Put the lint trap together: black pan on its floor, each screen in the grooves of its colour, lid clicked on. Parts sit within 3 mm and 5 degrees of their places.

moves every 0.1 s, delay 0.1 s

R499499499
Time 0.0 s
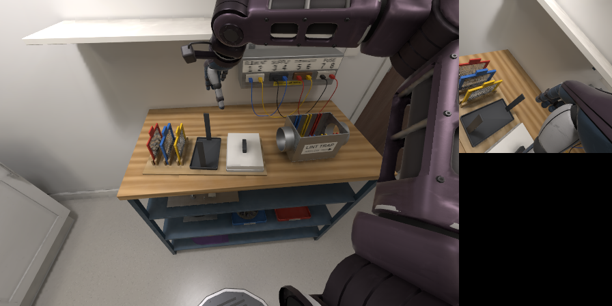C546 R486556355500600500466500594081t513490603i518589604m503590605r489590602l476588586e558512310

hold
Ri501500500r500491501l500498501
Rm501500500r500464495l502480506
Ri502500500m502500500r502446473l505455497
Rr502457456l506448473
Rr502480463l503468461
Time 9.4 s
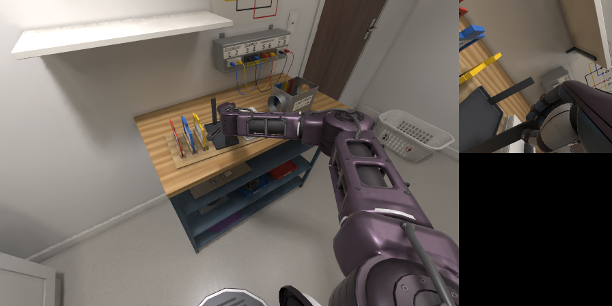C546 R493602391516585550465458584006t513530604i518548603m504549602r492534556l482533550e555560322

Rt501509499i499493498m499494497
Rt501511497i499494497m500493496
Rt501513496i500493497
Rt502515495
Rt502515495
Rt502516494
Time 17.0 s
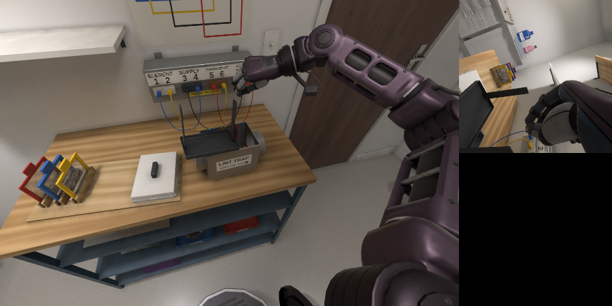C546 R503558361456581538411465470000t512538603i519544602m504543599r492534556l482533550e585546306

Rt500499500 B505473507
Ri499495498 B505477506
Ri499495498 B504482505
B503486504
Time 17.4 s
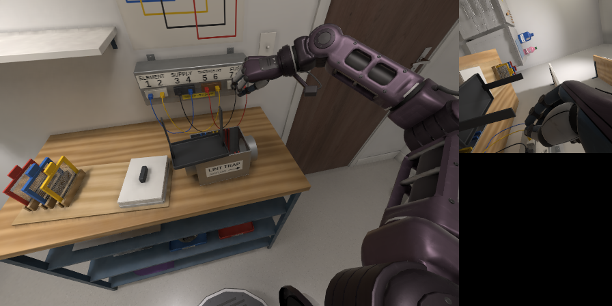C546 R503557361456581538411465470000t512534604i518541601m504542599r492534556l482533550e584546305

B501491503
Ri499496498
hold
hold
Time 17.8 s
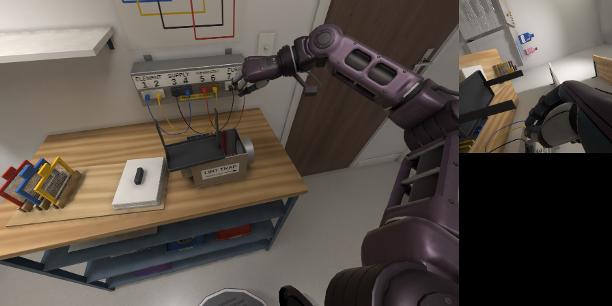C546 R503558361456581538411465470000t511534604i518540601m504542599r492534556l482533550e583546305

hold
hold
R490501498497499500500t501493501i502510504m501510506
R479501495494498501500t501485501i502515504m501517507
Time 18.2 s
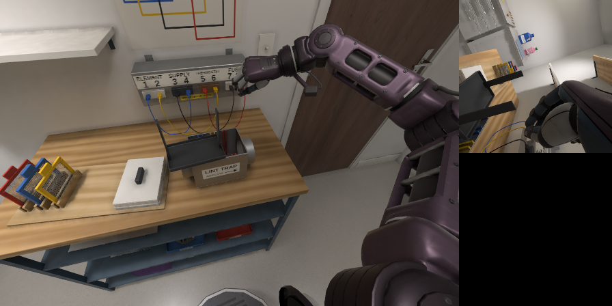C546 R503558361456581538411465470000t511534604i517540601m504542599r492534556l482533550e584546305

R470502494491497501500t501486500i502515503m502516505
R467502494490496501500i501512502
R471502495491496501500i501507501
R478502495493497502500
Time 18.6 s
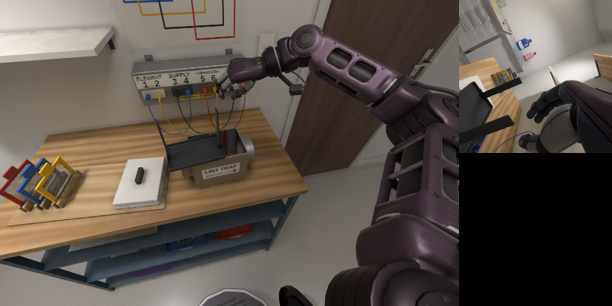C546 R493558359453584526413461471025t512520604i520556605m505558605r492534556l482533550e577546310

R487501496
hold
R499499498500500500500
hold
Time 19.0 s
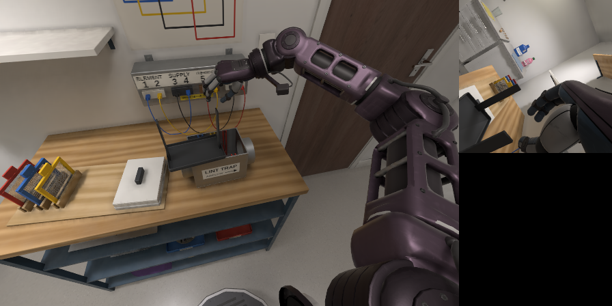C546 R487559357451585520414457471028t512519604i520560606m506559605r492534556l482533550e573546313

R499500499t500505500i500495499m500496500
R500507499
R500515499t500501500i500498500m499500500e503502498
R500520499t501506499i499497500m499498499r500500499e504506498
R500520498t500502500i499500500m500499500e503507498
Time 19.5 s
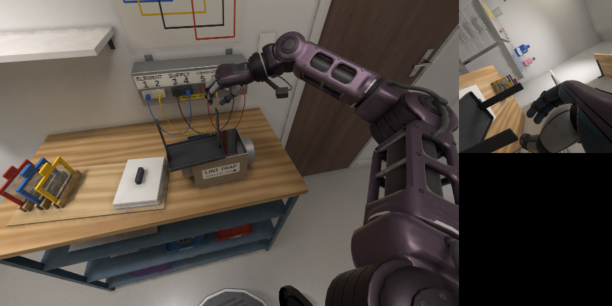C546 R487563357451585519414457471022t512522604i520556605m505557605r492534556l482533550e574547313

R499517498t501508498i499496499m500495499r500500498l500500499e502506499
R499512498t500499501i501500500m500499501r500500501l500500501e501507500
R499505499t500503500i500497500m500499500r500500501l501500500
Rt499496501i501501501m500501501l500500501
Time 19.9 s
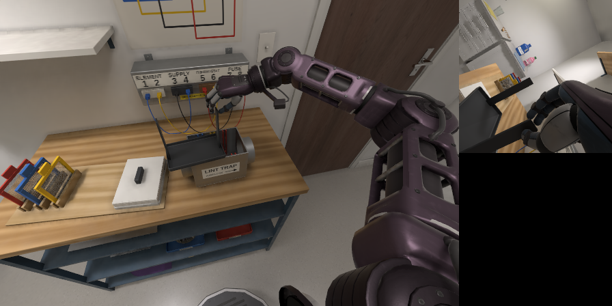C546 R487570357451585519414457471015t513527604i520554605m505554605r492534555l482533550e574550312

Rm500501500
Ri500502500
Rt501505500i498497500m498496500
Rt501507500i498493498m499493497
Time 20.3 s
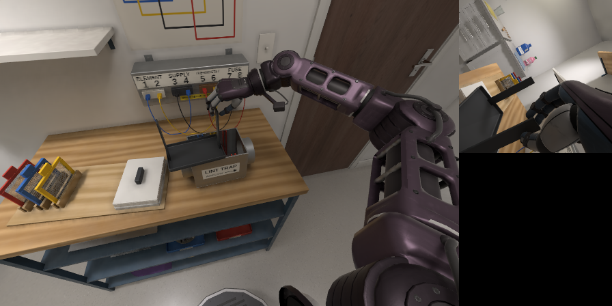C546 R487570357451585520414457471018t512524604i520554605m505555605r492534556l482533550e574550312

Rt501507500i498493498m499493497
Rt501508499i499493497m500493496
Rt501508499i499493497m500493496
Rt500510498i500493497
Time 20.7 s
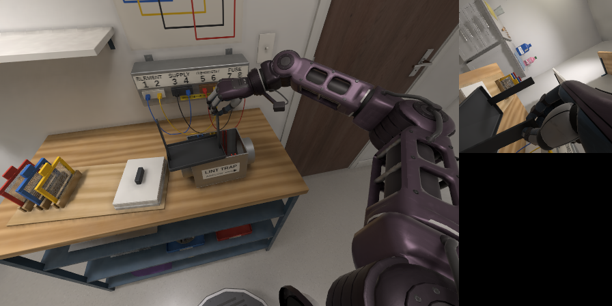C546 R487570357451585519414457471003t513531605i518546603m504548602r492534556l482533550e574550312

Rt500511497i500493497m500493496
Rt500514496i500493497
Rt500515495
Rt500516494
Rt500516494i498493497
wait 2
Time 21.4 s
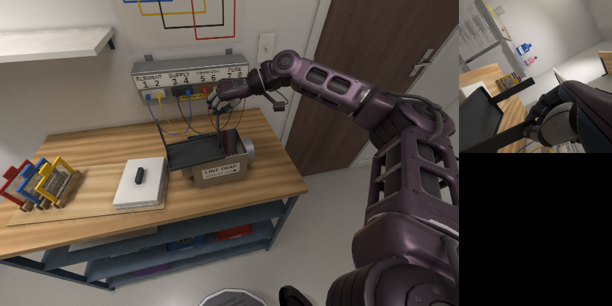C546 R487570357451585519414458471002t512533605i518545603m503548602r492534556l482533550e574550312

R499490499
R500481499
R506475500502501499500
R513476502505502499500
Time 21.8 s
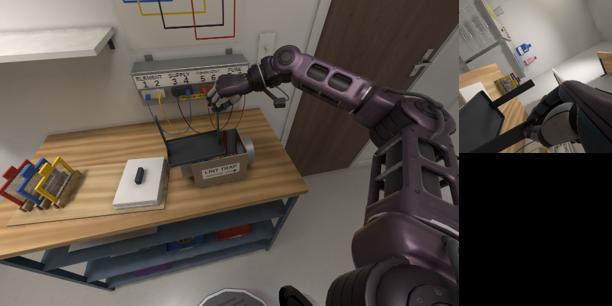C546 R487565357451585520414458471002t512533605i516546603m503548602r492534556l482533550e574548312

R523481505508503499500
R530488507511503499500
R530493507511503498500e518497485
R523496505508502498500
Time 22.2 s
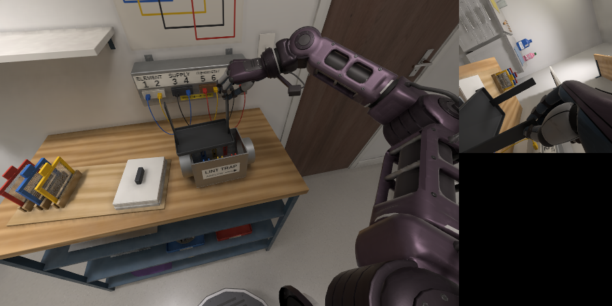C546 R496559360454583530412462470002t512533605i516546603m503548602r492534556l482533550e579546309

R512497502504501499500
hold
hold
R499499499
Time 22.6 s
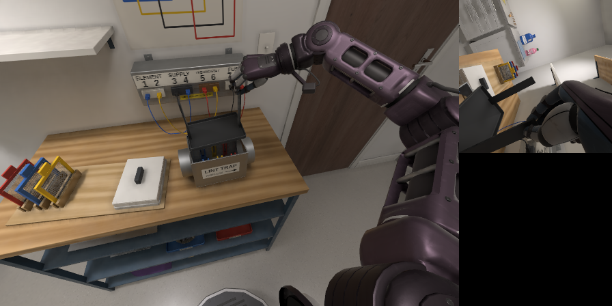C546 R503557362456582537411466469002t512533605i516546603m503548602r492534556l482533550e582545306

R500500499
R500507497501502499500
R500514496501503497500
R500516497
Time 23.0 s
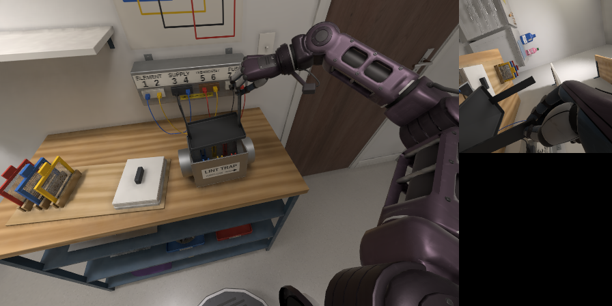C546 R503560362458582538410468470002t512533605i516546603m503548602r492534556l482533550e583546305

R499514498
R498512498
R497510498
R495506497500500501500
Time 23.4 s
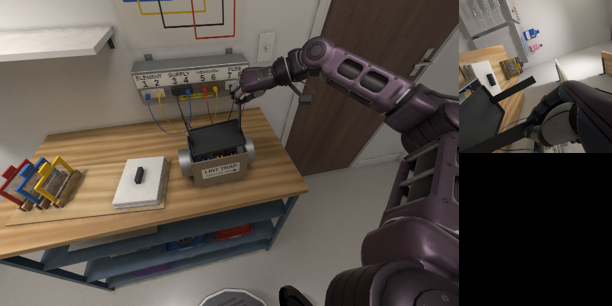C546 R503565361459583539409469471002t512533605i516546603m503548602r492534556l482533550e584548305

R494504497499500502500
R498505498499500504500
R504507500499499506500
R508509500498499507500
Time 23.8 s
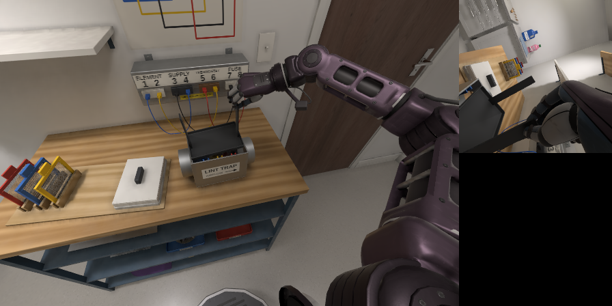C546 R501568361457582538410466471002t512533605i516546603m503548602r492534556l482533550e584549305

R508508499498499506500
R506505496
R504502494499500501500
R501503500494499499500
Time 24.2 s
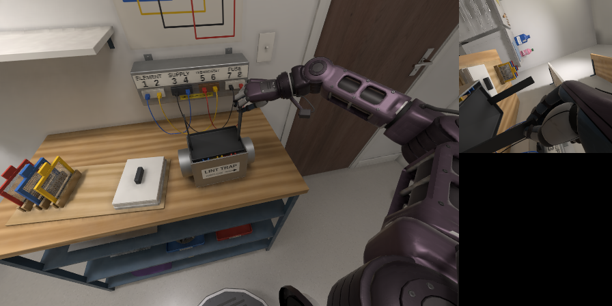C546 R504571361451579536413459471002t512533605i516546603m503548602r492534556l482533550e586552303

R498507509488497498500
R495511515486497498500e479498520
R495512515488498498500e480499517
R497507508493499499500
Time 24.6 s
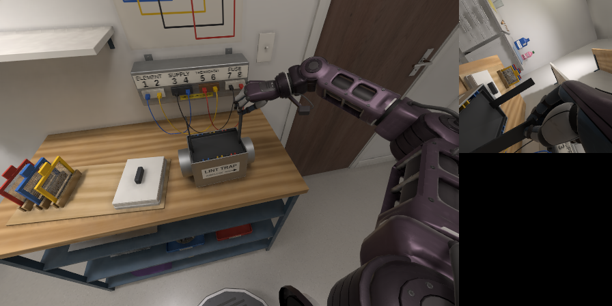C546 R504574363451584523413457474002t511533605i516546603m503548602r492534556l482533550e581552307

hold
R500498498500500500500
hold
R499501499
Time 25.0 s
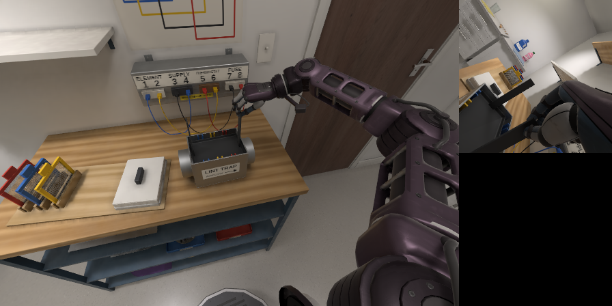C546 R504577366452586517413456476002t511533605i516546603m503548602r492534556l482533550e578553310

R499513501499500500500
R500525501498500501500
R500530500
R500530500
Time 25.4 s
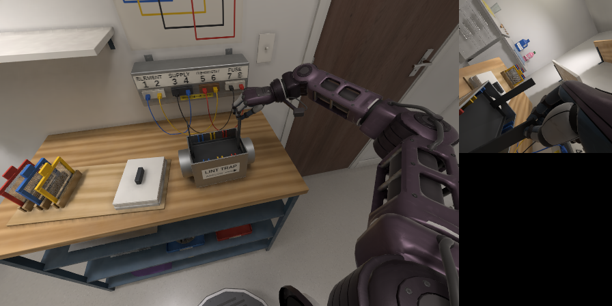C546 R504584366451586516414455477002t511533605i516546603m503548602r492534556l482533550e577556310

R499531499
R499531498
R498526498
R498520498e497514500
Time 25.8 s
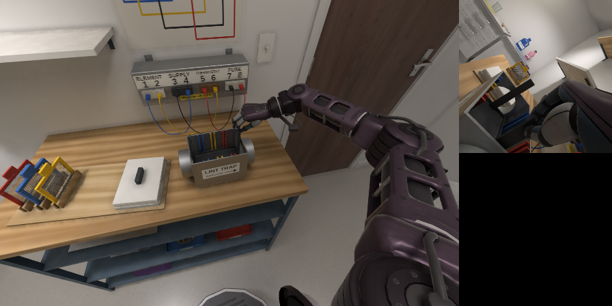C546 R504597366451586516414455477002t511533605i516546603m503548602r492534556l482533550e576562310

R498514498e497513500
R499510498e499511498
R499505499
hold
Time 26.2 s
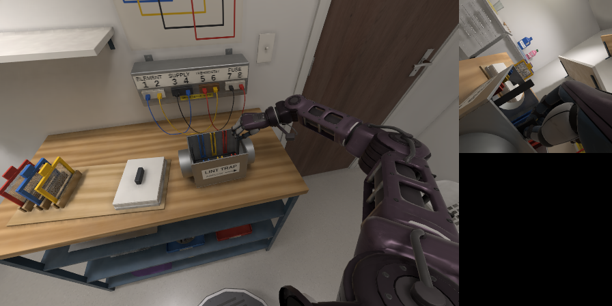C546 R504603366451586516414455477002t511533605i516546603m503548602r492534556l482533550e575566310

R500500499
hold
Rt501511496i500494497m501494497
Rt500504499i500498499m500498499
R499499499t500499500i500501500m500501500
R499498499t500496500i500503500m499503500
R500494499t500494500i499504500m499504500
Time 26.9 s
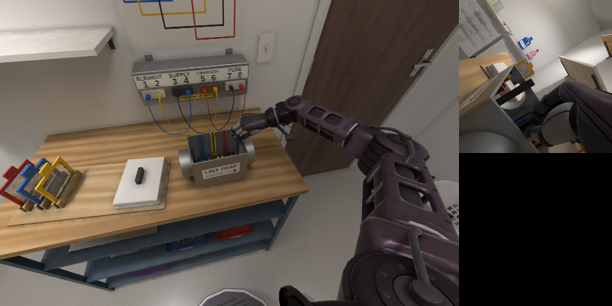C546 R504603366451586516413455477004t511533605i516548603m503550603r492534556l482533550e575566310

R500482499t501483499i501513501m500512501
R496470499500501499500t501482500i502512502m502511502
R480469497502503497500t501491500i503507502m502505502
R462475496504504495500t501499500i503501501m502499501
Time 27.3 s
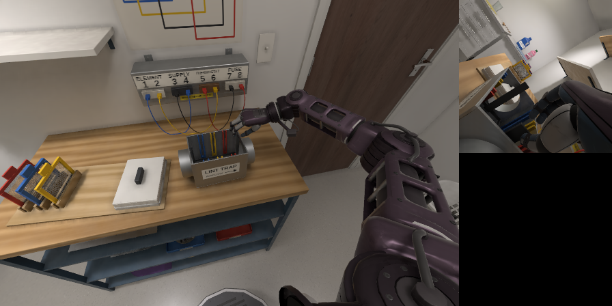C546 R502595366453586516413456478031t512517604i518560605m503561604r492534556l482533550e576562310

R449486494505506493500e484486513
R443495494505507492500t500502500m501499500e478482516
R441499494505507492500
R440500493506507492500
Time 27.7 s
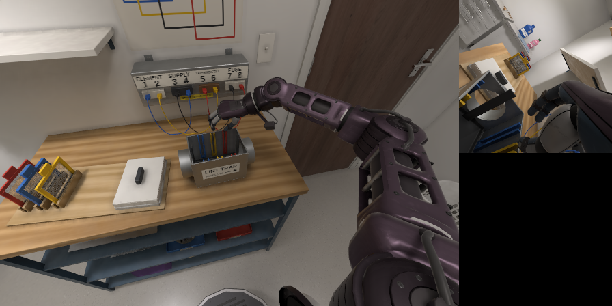C546 R482590365464590526407467483028t513519604i520560606m505559605r492534556l482533550e566555317

R439501493506507492500
R440502493506507492500
R440504493506507492500e444472514
R440505493506507492500
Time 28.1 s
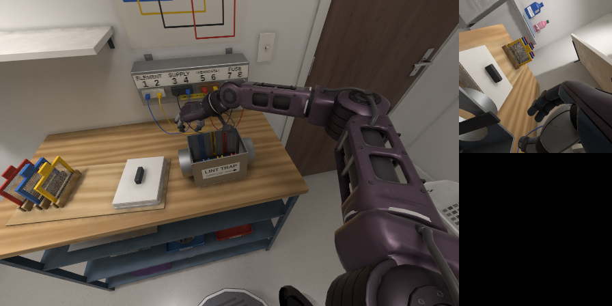C546 R458590363477591535403479490028t513519604i520560606m505559605r492534556l482533550e547546324

R440506494506507492500
R440507494506508492500
R440506495506508492500
R442506494506507492500
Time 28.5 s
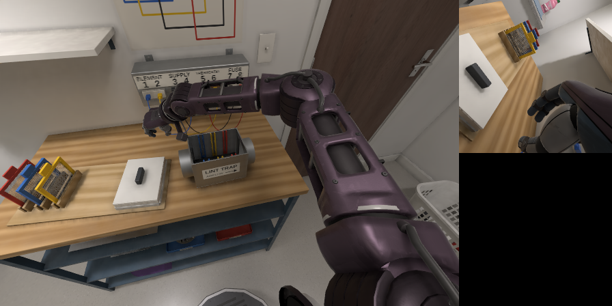C546 R434594361492590544400491499028t512519604i520560606m505559605r492534556l482533550e519542325

R451506494505506493500
R461505495504505495500e451503483
R479502497503503497500
R492500499
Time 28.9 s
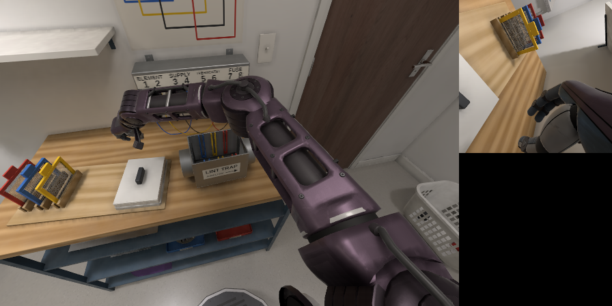C546 R416596360503587549400500506028t513519604i520560606m505559605r492534556l482533550e500543319

R500500500
hold
hold
hold
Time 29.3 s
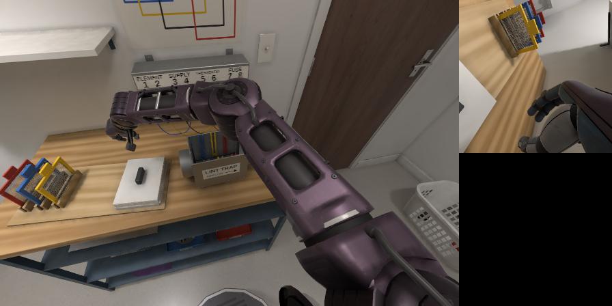C546 R415596360504587550400500507028t513519604i520560606m505559605r492534556l482533550e499543319

B501503502
B504513507
B508527515
B511541522
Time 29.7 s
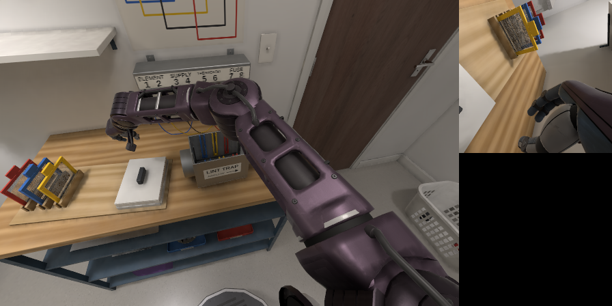C546 R415596360503587550400500507028t513519604i520560606m505559605r492534556l482533550e497543319

B513551528
B515557531
B516559532
B515557531
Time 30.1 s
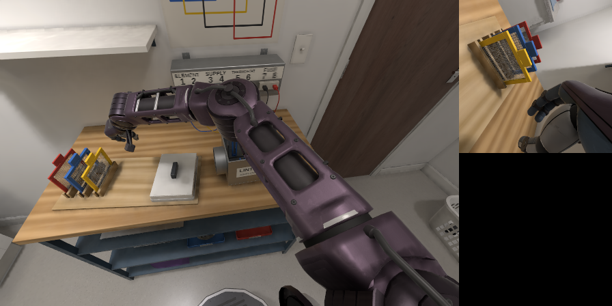C546 R415596360504587550400500507028t513519604i520560606m505559605r492534556l482533550e495543318

B513551528
B511541523
B508528516
B504514508
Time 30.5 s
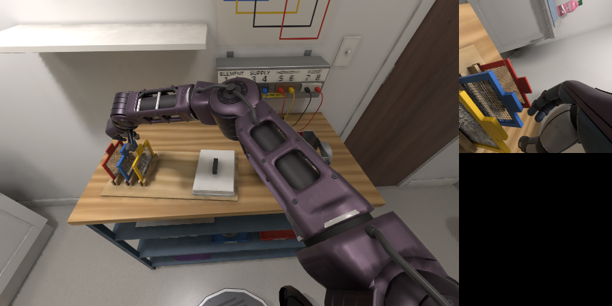C546 R416596360504587550400501507028t513519604i520560606m505559605r492534556l482533550e499543319

hold
hold
hold
hold
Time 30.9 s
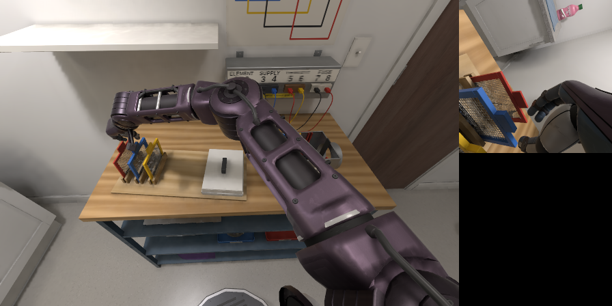C546 R415596360504587550400500507028t513519604i520560606m505559605r492534556l482533550e498543319

hold
hold
hold
R499508499t500503500i500496500m500497500
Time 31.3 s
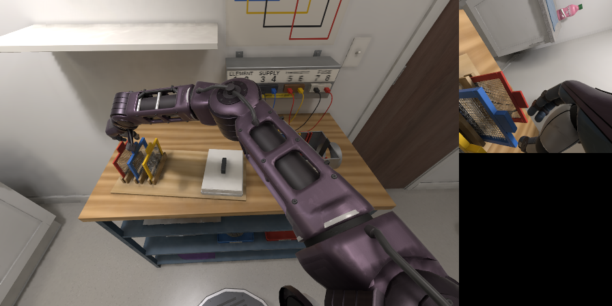C546 R415596360504587550400500507028t513519604i520560606m505559605r492534556l482533550e499543319

R497517499t500504500i500495500m500496500
R496522498t500501500i500499500m501500500
R498521499t500506499i500497499m500498499r500500499l501500499
R499517499t500502500i500499500m500498500r500499500l501500500
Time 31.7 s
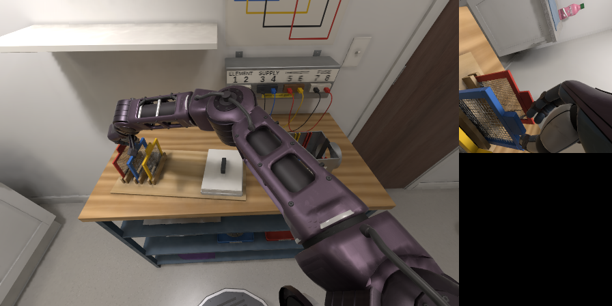C546 R414603360504587550400500507023t513522604i520556605m506557605r492534556l482533550e497549318

R500512499t500505499i500496499m500497499r500500499l500500499
R500506498t501510497i499493498m500495498r500500498l500500498
Rt500498500i500501500m500501500r500501500l500500501
R500500499t500502500i499500500m500499500l500500501
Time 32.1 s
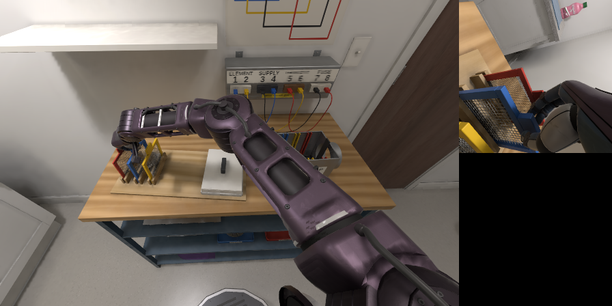C546 R414607360504587550400500507013t513528603i520552604m505554604r492534554l482533549e497551318

Rt499494502i500504501m500502502
Rt500500501i498497500m498496500r500500501
Rt501506500i499497500m498495499
Ri499496500m499494499
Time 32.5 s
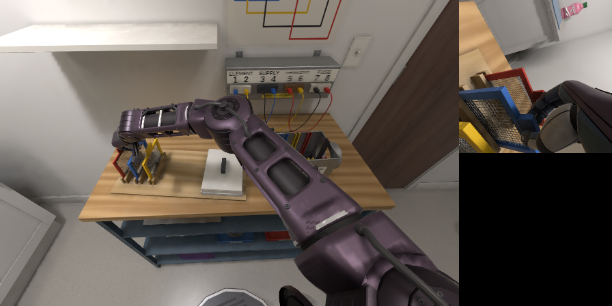C546 R414608360504587550400500507014t513526604i518552605m504552605r492534555l482533550e497551318

Rt501508499i500495499m500494498
Rt501509499i500495499
Rt500509499i500494499m500494498
Rt500511498i499494498
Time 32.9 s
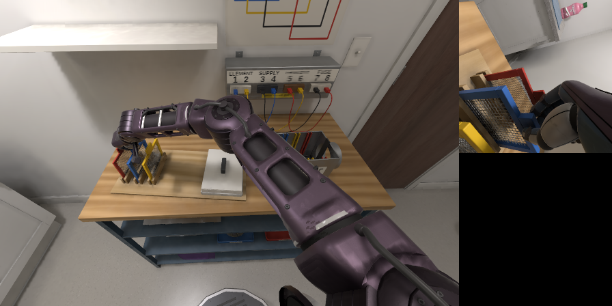C546 R414607360504587550400500507005t513531605i518549605m504549604r492534556l482533550e497551318

Rt500515495
Rt500516495
Rt500517494
hold
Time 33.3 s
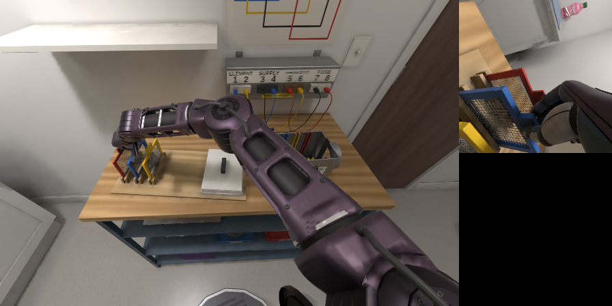C546 R414607360504587550400500507004t512532605i518549605m503549605r492534556l482533550e497551318

hold
R500487499
R500473499
R500463499e504477500
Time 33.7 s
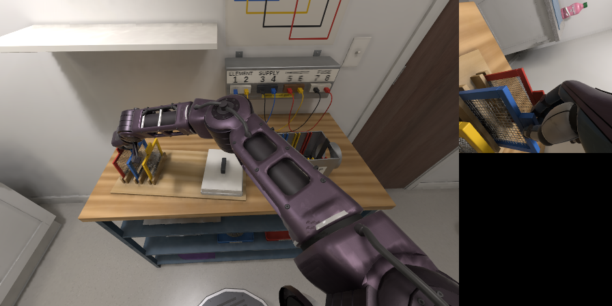C546 R414606360504587550400500507004t512533605i518550605m503550605r492534556l482533550e497550318

R500458498e503474499
R500450498
R502445499
R511445499
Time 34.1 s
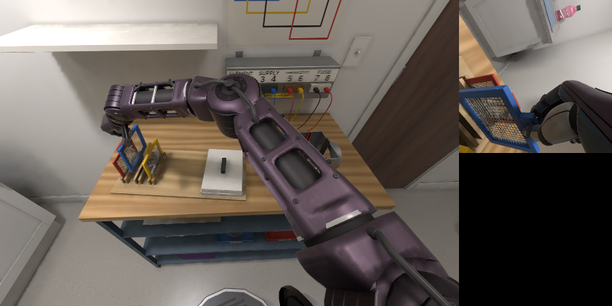C546 R414586360504587550400500507004t512533605i518550605m503550605r492534556l482533550e499537318

R522451499
R538465499500498500500e541476508
R550480499500497501500e554480510
R557492499500497501500
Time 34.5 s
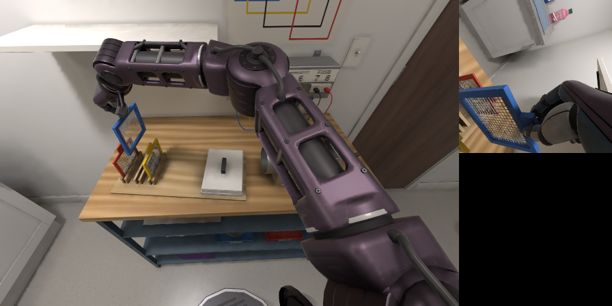C546 R423569360503586550400500506004t512533605i518550605m503550605r492534556l482533550e509529319

R559498499500498500500
R559500499500498499500
R558500498500497499500
R558501498499497500500e558503493
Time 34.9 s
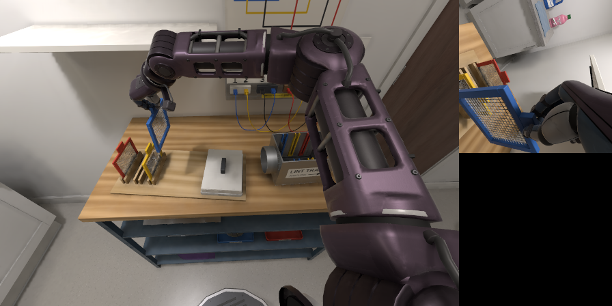C546 R450567360500586551400499501004t512533605i518550605m503550605r492534556l482533550e540527322

R558501498499497500500
R559501498
R558500498500498499500
R559500499500497499500
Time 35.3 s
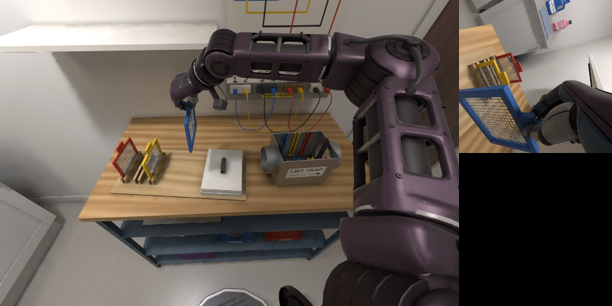C546 R474567359498586551400499498004t512533605i518550605m503550605r492534556l482533550e563530316

R558501499500497500500
R559502499500497500500e545516474
R558501499500497500500e540513472
R558500499499497499500
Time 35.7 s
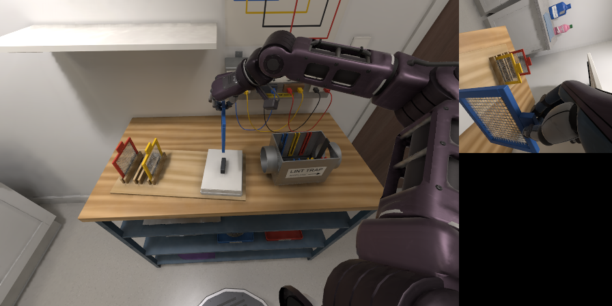C546 R498567359495586552400498493004t512533605i518550605m503550605r492534556l482533550e581536305

R558500499499498499500
R559501499500498500500
R558501499500497500500
R559501499500497499500
